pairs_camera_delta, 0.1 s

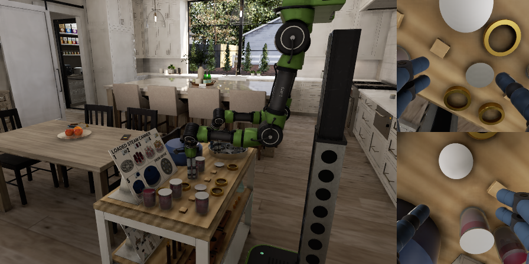R 101 104 1610, 0 96 28, 29 26 -92, 76, tips 0 -48 145, 12 46 147, -12 46 146. L -40 201 1294, 0 96 27, -13 -27 95, 76, tips 0 47 145, 12 -46 147, -12 -46 147. Base. Camera 1516, 0 -96 -29

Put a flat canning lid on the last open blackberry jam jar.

R: position x=+31 y=+7 z=+19 rotation rx=-0.2 ry=+3.0 rz=+0.4 grip=-1 thumb thumb_x=+0 thumb_y=+0 thumb_z=-1 index index_x=+0 index_y=+0 index_z=+0 middle middle_x=+0 middle_y=+0 middle_z=+0 | L: position x=+43 y=-1 z=+43 rotation rx=+0.0 ry=+7.2 rz=+2.2 grip=+1 thumb thumb_x=+0 thumb_y=+0 thumb_z=+0 index index_x=+0 index_y=+0 index_z=+0 middle middle_x=+0 middle_y=+0 middle_z=+0 | base forward=+0 left=+0 turn_left=+0.0
